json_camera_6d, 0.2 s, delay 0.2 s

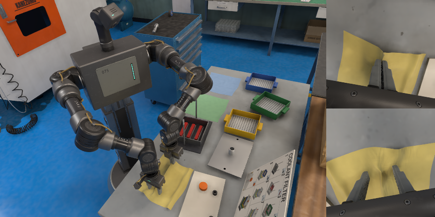R -41 396 1132, 9 76 64, -84 -29 46, 49. L 50 278 1215, 9 76 64, 84 29 -47, 2. Base. Camera 1041, -9 -76 -64
{"right": {"position": [-0.041, 0.396, 1.132], "rotation": [-0.539, 0.580, -0.611, -0.837, -0.289, 0.465], "gripper": 0.049}, "left": {"position": [0.050, 0.278, 1.215], "rotation": [0.542, -0.576, 0.612, 0.835, 0.288, -0.469], "gripper": 0.002}, "base": [0.000, 0.000, 0.000]}

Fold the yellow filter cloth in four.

{"right": {"position": [-0.040, 0.399, 1.134], "rotation": [-0.540, 0.579, -0.611, -0.837, -0.288, 0.466], "gripper": 0.043}, "left": {"position": [0.050, 0.278, 1.216], "rotation": [0.542, -0.576, 0.612, 0.835, 0.288, -0.468], "gripper": 0.000}, "base": [0.000, 0.000, 0.000]}
